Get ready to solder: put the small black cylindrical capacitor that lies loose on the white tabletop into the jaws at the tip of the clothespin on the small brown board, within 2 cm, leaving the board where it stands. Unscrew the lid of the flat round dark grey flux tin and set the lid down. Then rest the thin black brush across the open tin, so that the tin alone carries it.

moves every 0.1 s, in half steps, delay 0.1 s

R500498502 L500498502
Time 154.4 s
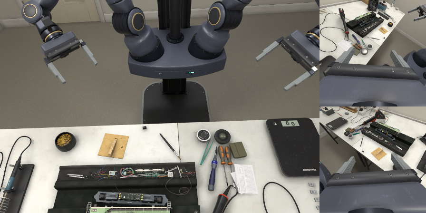C554 R429633377556554437427496432110e437559465 L576628362420549464450480584110e596563447

hold
Le509504505
hold
Le513506508
Le518506509
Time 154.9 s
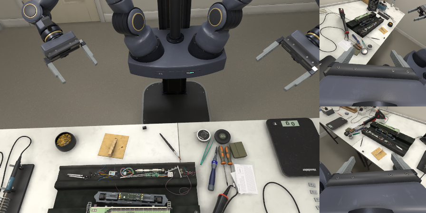C554 R429633377556554437427496432110e437559465 L576628362421549464450480584110e597563448

hold
Le515506508
Le520510511
Le518508509
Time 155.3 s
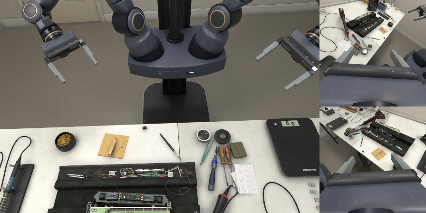C554 R429633377556554437427496432110e437559465 L576628362420549464450480584110e600565450

Le515508508
Le520510509
Le522512511
Le524512510
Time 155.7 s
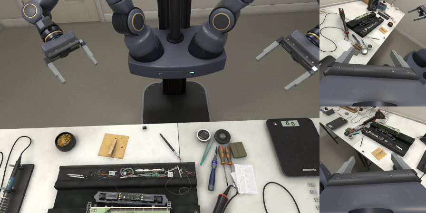C554 R429633377556554437427496432110e437559465 L576628362420549464450480584110e604567452

Le526516512
Le528518514
Le532522513
Le535526515
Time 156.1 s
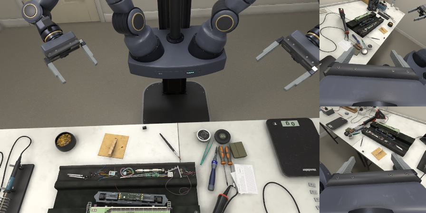C554 R429633377556554437427496432110e437559465 L576628362421549464450480584110e610570455

Le541532514
L498500502500500500460e539532514
L488504500500494498460e514512514
L474510500497486494460e484486517
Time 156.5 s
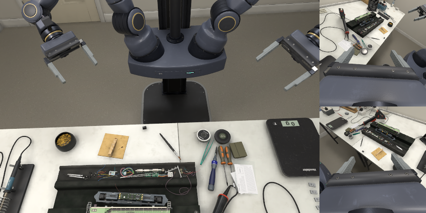C554 R429633377556554437427496432110e437559465 L576628362421549464450480584110e618576458

L459516498496478490460e456464519
L449522498498472490460e442456519
L441528497498468488460e444462519
L439530497496468488462
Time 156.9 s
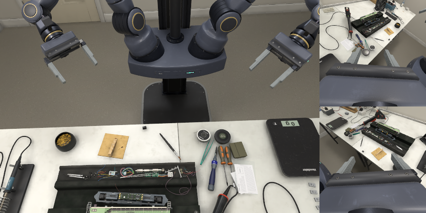C554 R429633377556554437427496432110e437559465 L568631361430552452437485576070e610570462

L439530497496468488500
L441528497498468488500
L451524500498472490500
L464518500499480494500
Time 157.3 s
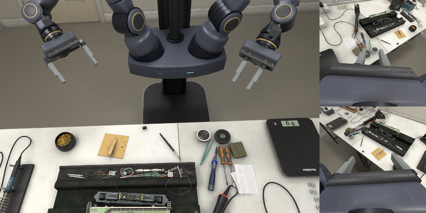C554 R429633377556554437427496432110e437559465 L554638360449557436419493558032e601565463

L470514501499484496500
L470512501497486494500
L474510500497488494500
L482508501500490498500
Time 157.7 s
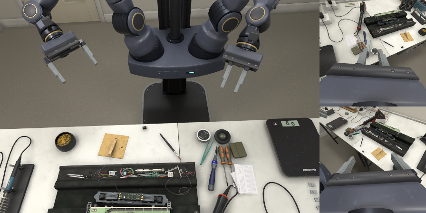C554 R429633377556554437427496432110e437559465 L547642360461559429412497546032e596562460

L486506500500492498500e501502484
L486504500500494498500e511506482
L486506502500494498500e515508479
L484506502500494498500e516510475
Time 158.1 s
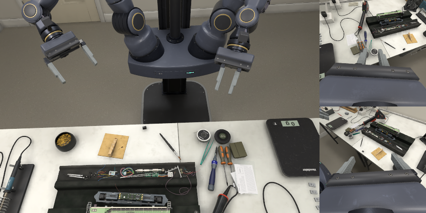C554 R429633377556554437427496432110e437559465 L543644359467559426408499540032e598563455

L484506501500494498500e520512471
L486506502500494498500
L486506502500494498500
L486504502500494498500
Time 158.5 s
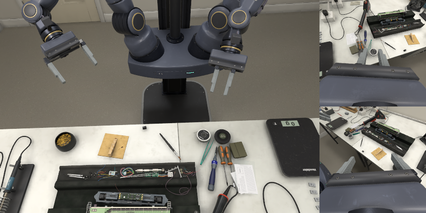C554 R429633377556554437427496432110e437559465 L540645360472560425407501536032e602566448

L474510500499488496500
R500500502 L456520501499480494500
L441528501499476494500
L431530501499474494500
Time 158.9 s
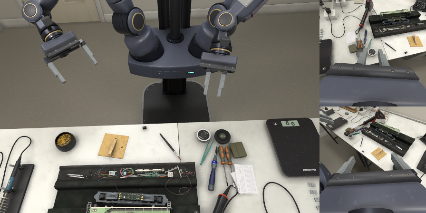C554 R429633377556554437427496432110e437559465 L532649359482560422403504525032e604574425

L423532502499472494500
L416536505499472494500
L412536508499474496500
L410536508502478500500e371550423
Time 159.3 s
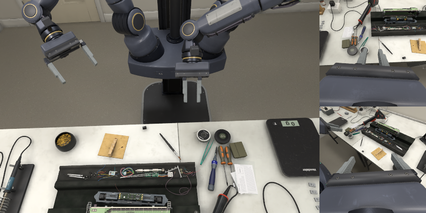C554 R428633377556554437427496432110e437559465 L517656359499561421401507507032e586582402

L410538506502484502500e382552444
L408540504501486506500e387550461
L408538504501488508500e395550474
L408540504503488508500
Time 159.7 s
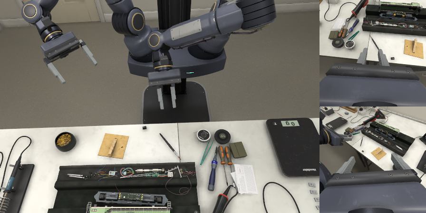C554 R428633377556554437427496432110e437559465 L497665360509562422400506493032e559593388

L413542503503490508500
L431548497501492508500
L456556489501494506500
L481550485
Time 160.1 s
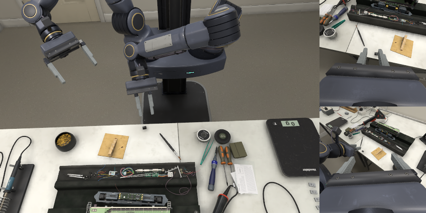C554 R428633377556554437427496432110e437559465 L478675360513564424401501484032e539603386

L498540484
L502524489
hold
hold
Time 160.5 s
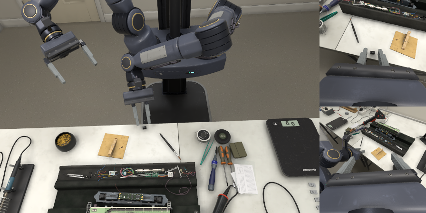C554 R428633377556554437427496432110e437559465 L476684356513564425401500483032e535610384

hold
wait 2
L502496502
hold
hold
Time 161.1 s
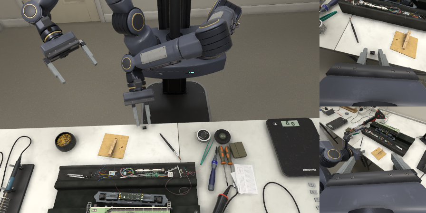C554 R428633377556554437427496432110e437559465 L476684356513564425401500483032e536609384

L503508495500498500500
L504516489
L505518491
L503512495
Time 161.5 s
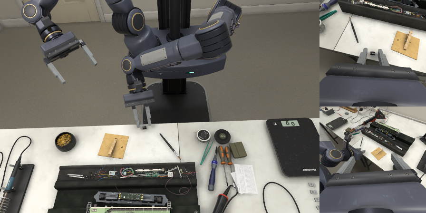C554 R428633377556554437427496432110e437559465 L476686355514565425402500482032e535611384

L502506500
hold
hold
L502498502500498500496
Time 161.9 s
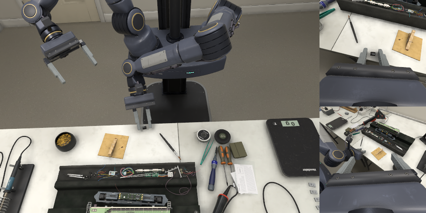C554 R428633377556554437427496432110e437559465 L476688354513564425402500482032e535612383

hold
hold
hold
L500498502500500500496
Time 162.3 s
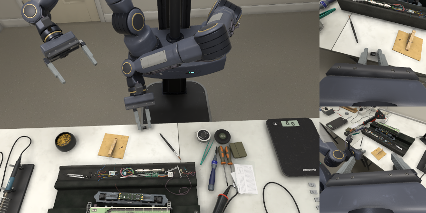C554 R428633377556554437427496432110e437559465 L476688354514565425402500482028e535612383

hold
L502500502498500500496
hold
L502498502500500500496
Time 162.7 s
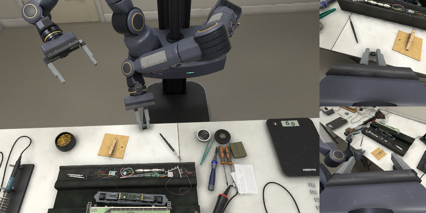C554 R428633377556554437427496432110e437559465 L476688354514564425402500482020e535612383

hold
L500498502500500500496
hold
L502498502500500500496
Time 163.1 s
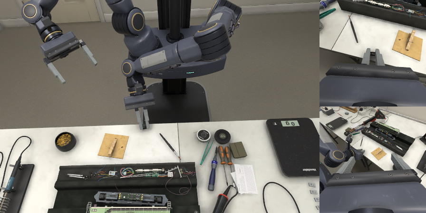C554 R428633377556554437427496432110e437559465 L476688354514564425402500482014e535612383

hold
L502498500500500500496
hold
hold
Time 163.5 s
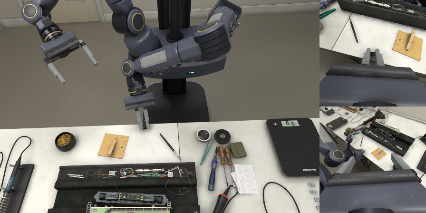C554 R428633377556554437427496432110e437559465 L476688354514564425402500482014e535612383

R506510485500496500460 L500474502
R511524466500490500460 L492448501498504500500
R514540445502486500460 L467436497496514501500
R516548435502484502500 L441440495494524501500e496480511
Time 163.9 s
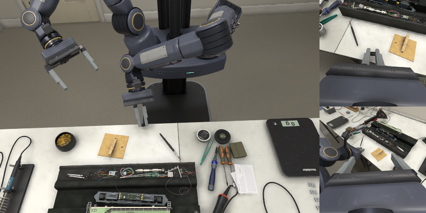C554 R430637372559554440431497428110e434560461 L475681354512564424401500484014e536609384

R517552428502482502500 L422460492492532501500
R519554426502482502460 L414488491492534501500
R518558422502482500460 L422516490492532501500
R518556422502482500460 L435536488492528501500
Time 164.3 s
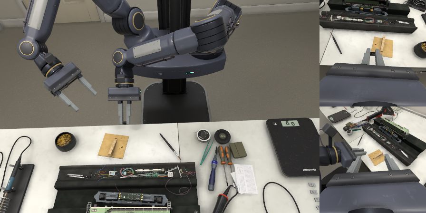C554 R433649355567556451441498419063e424566442 L457675352494560420400500507014e532607387

R518554424502480502460 L462544490494516501500
R519554426500482502460 L485540494498506500500
R524558431500484500500 L498522498
R531560436502486500500 L502506500
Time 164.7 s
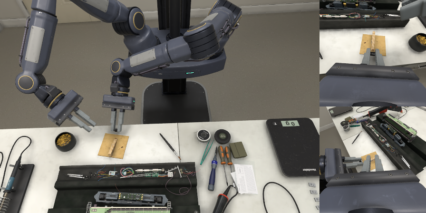C554 R437662338573557462454499411005e418578421 L450683349486557419401500517014e527613386

R537556452500492502500
R541552467500496502500
R535540480
R526528488
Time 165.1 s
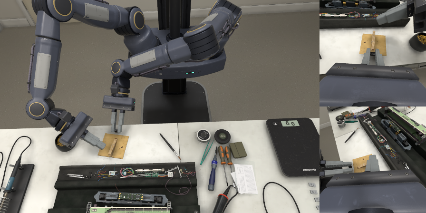C554 R445674328575557468460501408000e417589407 L450683349486557419401500517014e527614386

R514512496
hold
hold
hold
hold
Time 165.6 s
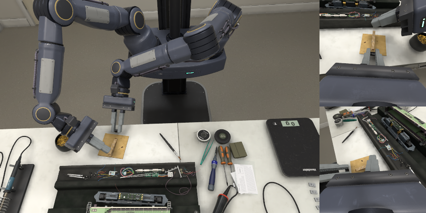C554 R448677327575558467460500409000e418591404 L450684349486557419401500517014e527614386

hold
R503496504
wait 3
R502514500
R502528498
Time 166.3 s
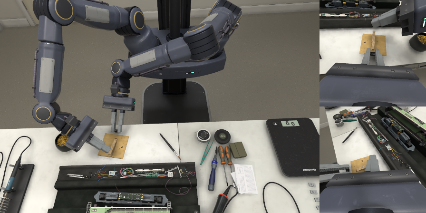C554 R448677327575558467459500409000e418591404 L450684349486557419401500517014e527614386

R502528498
R502524500 L502500500
R502520502 L501508494
R501520504 L500514486
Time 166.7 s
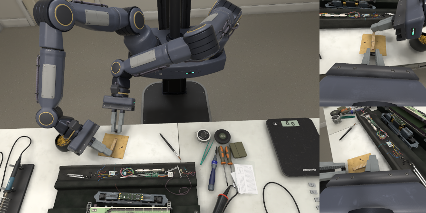C554 R448683327575557467459500409000e417596402 L450684349486557419401500517014e527614386

R500516502 L498510484500502500500
L498502486
L500500486
R503506506 L500500486
